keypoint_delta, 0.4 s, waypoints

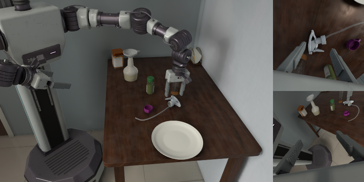R -322 460 737, 45 55 70, 79 13 -60, 104. L 196 656 904, -7 100 -4, -97 -7 -23, 73. Camera 1471, 0 57 82, 100 0 0

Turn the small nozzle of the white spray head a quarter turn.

R500500500500500500500500500 L503536495498499500497501501
